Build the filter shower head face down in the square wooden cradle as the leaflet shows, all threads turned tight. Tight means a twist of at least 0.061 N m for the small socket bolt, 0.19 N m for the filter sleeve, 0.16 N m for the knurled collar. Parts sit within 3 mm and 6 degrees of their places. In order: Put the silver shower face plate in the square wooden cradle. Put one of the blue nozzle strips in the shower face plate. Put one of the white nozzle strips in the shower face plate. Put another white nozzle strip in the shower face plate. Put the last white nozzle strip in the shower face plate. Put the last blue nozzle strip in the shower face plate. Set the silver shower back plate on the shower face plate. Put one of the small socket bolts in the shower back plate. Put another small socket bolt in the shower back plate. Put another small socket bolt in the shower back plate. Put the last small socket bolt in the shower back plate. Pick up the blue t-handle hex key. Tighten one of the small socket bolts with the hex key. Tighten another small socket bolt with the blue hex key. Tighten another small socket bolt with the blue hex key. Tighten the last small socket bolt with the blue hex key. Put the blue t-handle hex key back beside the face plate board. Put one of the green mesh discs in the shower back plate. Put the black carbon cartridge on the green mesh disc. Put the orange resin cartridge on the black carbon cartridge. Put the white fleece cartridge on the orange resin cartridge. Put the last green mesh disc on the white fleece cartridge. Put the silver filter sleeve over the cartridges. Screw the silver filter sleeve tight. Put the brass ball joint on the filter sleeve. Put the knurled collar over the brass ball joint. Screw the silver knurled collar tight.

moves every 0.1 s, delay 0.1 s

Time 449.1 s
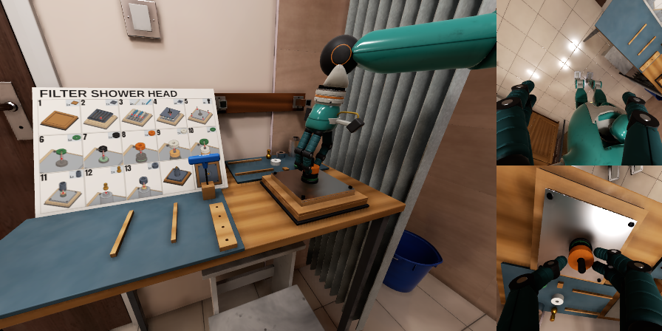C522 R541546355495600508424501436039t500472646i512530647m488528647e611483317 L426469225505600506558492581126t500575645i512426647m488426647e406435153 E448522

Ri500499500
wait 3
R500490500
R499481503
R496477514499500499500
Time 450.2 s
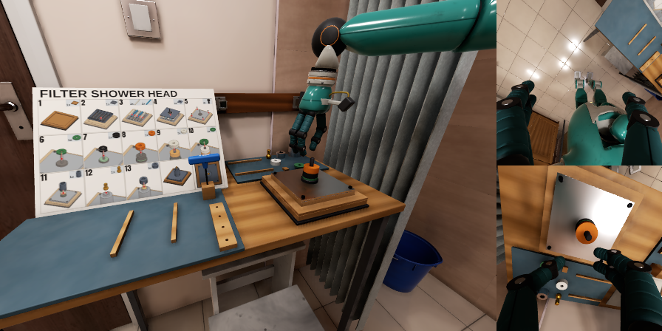C522 R538537365496600505423500436041t500470646i512529647m488529647e605476323 L426469225504600506558492581126t500575645i512426647m488426647e406435153 E448522

R491509535499500499500
R491509533e476522516
R490512536500500499500e472540516
R487516542499500499500
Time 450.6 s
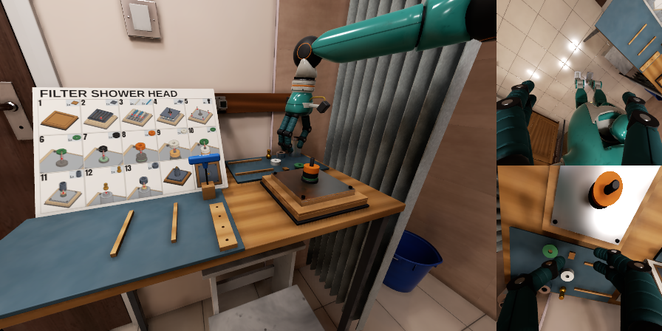C522 R534540380498600503423500436041t500470646i512529647m488529647e593476331 L426469225504600506558492581126t500575645i512426647m488426647e406435153 E448522

R486518545499499499500
R487521542499499499500
R489521533499500499500
R493521521
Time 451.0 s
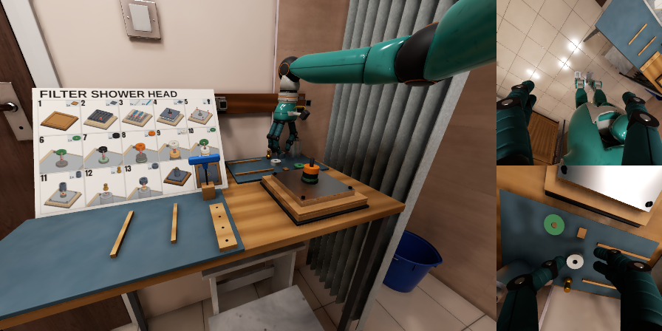C522 R530548398499600500423499436041t500470646i512529647m488529647e574490338 L426470225504600506558492581126t500575645i512426647m488426647e406435153 E448522

R497516511501500499500
R499508504
R500502501
hold
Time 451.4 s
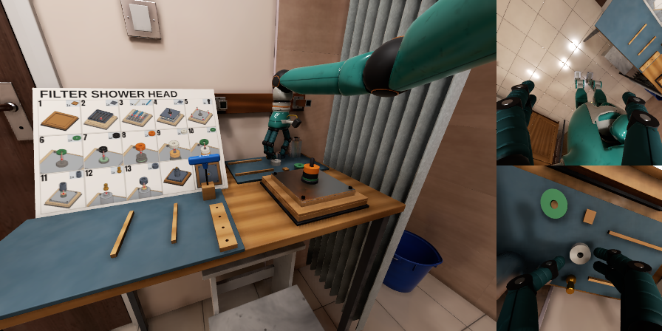C522 R528555404500600499423499436041t500470646i512529647m488529647e565494340 L426469225504600506558492581126t500575645i512426647m488426647e406435153 E448522

hold
R500505501
R499509501
R499511501501500500500
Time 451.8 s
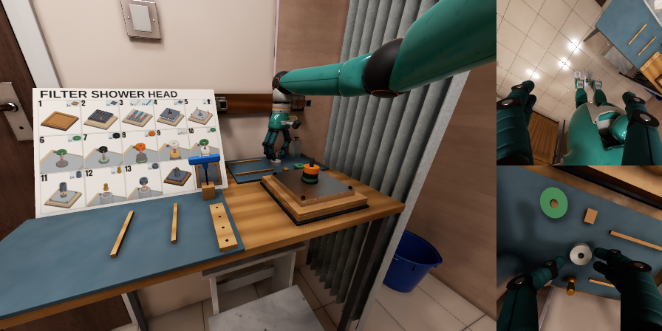C522 R528556404500600500423500436041t500470646i512529647m488529647e565494340 L426469225505600506558492581126t500575645i512426647m488426647e406435153 E448522

R499510501
R500510500
R500509500
R500506500
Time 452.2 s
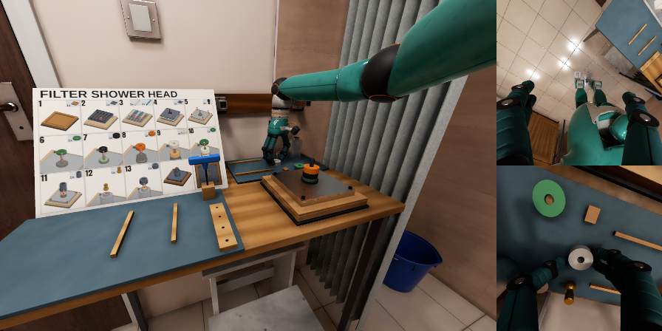C522 R528560404500600501423500436041t500470646i512529647m488529647e564496339 L426469225505600506558492581126t500575645i512426647m488426647e406435153 E448522

R500502500
hold
Rt500504500i500496500m500495500
Rt500505500i500495500
Rt500505500i500495500m500495500
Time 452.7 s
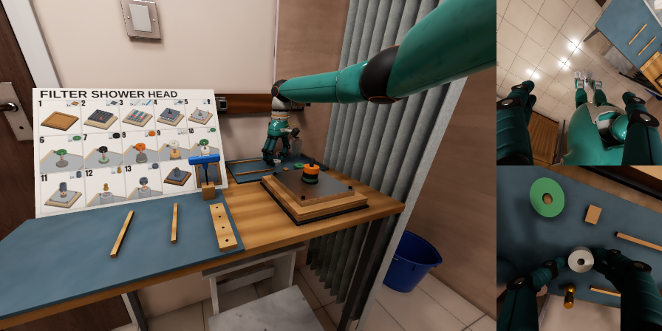C522 R528561404500600501423501436040t500471646i512529647m488528647e564497339 L426469225505600506558492581126t500575645i512426647m488426647e406435153 E448522

Rt500505500i500495500m500495500
Rt500505500i500495500m500495500
Rt500501500i500499500m500494500
Rt500504499i500498499m500498499
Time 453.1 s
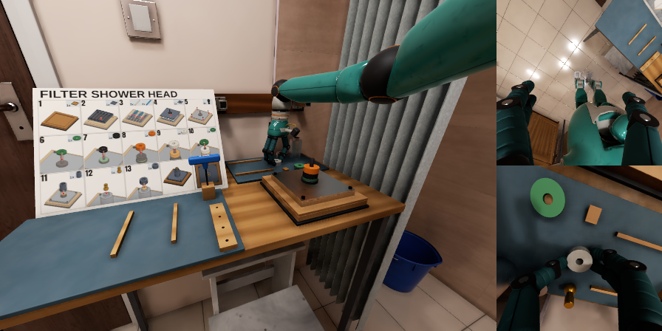C522 R528561404500600501423501436030t500475646i512523647m488522647e564497339 L426469225505600506558492581126t500575645i512426647m488426647e406435153 E448522

Rt500507497i500496498m500496498
Rt500509497i500494498m500495498
Rt500507498i500496499m500496499
Ri500495499
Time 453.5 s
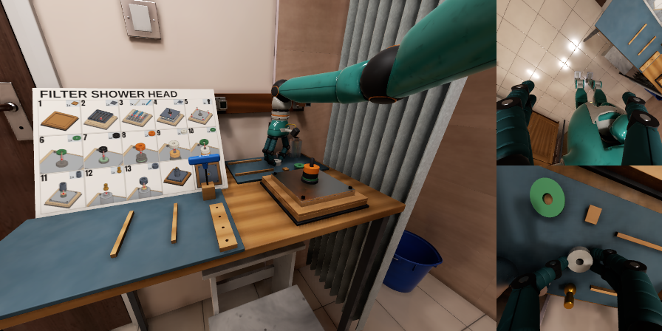C522 R528561404500600501423501436029t500476645i512523646m488522647e564497339 L426469225505600506558492581126t500575645i512426647m488426647e406435153 E448522

hold
Rm500495498
R500499500
R500495500
R501490498t500507498
R503487491m500495499
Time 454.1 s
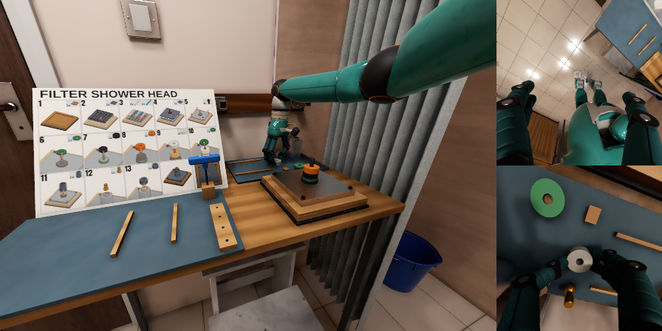C522 R528561404500600501423501436029t500476645i512523646m488522646e564496339 L426469225505600506558492581126t500575645i512426647m488426647e406435153 E448522

R505486483i500494499
R508483473499500500500
R510479465m500494499
R512476460t500508497i500494498
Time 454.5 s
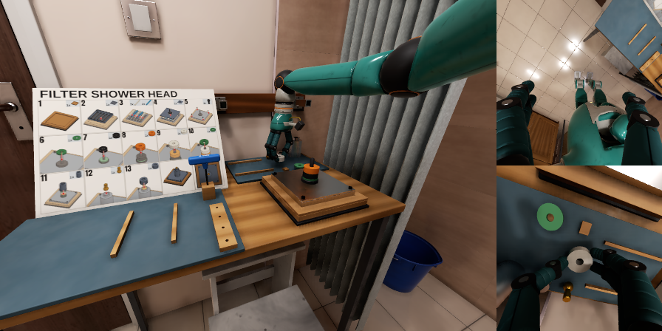C522 R529554397500600501423501436029t500476645i512523647m488522646e574493338 L426469225505600506558492581126t500575645i512426647m488426647e406435153 E448522

R512475457m500494498
R512475457e535462486
R512476459t500508498i500493498e529464486
R511477459e528479484
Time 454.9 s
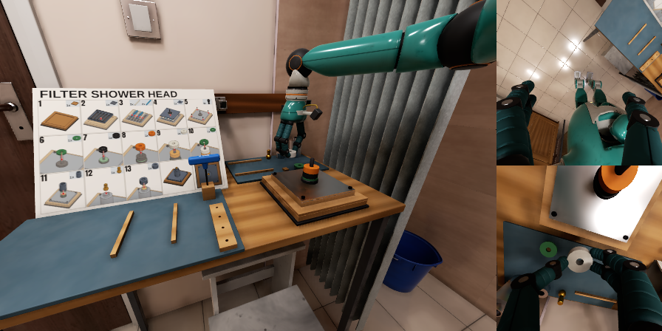C522 R534544380500600501424501436029t500476645i512523646m488522646e591481332 L426469225505600506558492581126t500575645i512426647m488426647e406435153 E448522

R511479459e527496483
R511481462499501500500
R511486465e521505484 Le500498499
R509496472e516506488 Le499501500
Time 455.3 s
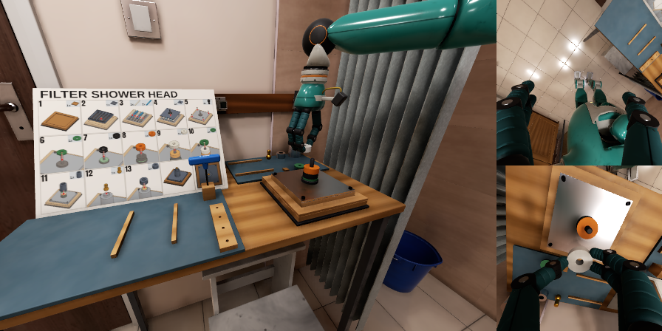C522 R538535363500600501424501436029t500476645i512523646m488522646e603476325 L426469225504600507558492581126t500575645i512426647m488426647e406435153 E448522

R505503483
R502508493
R501509498
R500505500
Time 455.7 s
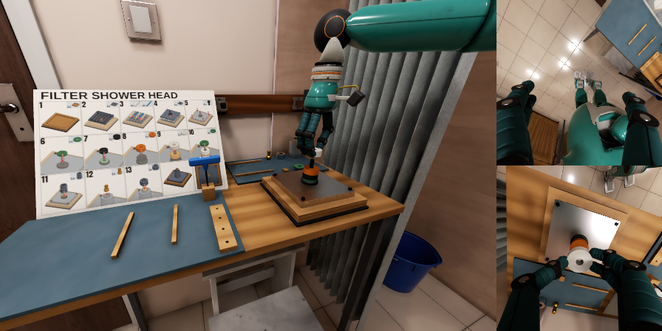C522 R541536354500600500423500436029t500476645i512523646m488522646e608479321 L426470225505600506558492581126t500575645i512426647m488426647e406435153 E448522

hold
hold
R500501500
hold
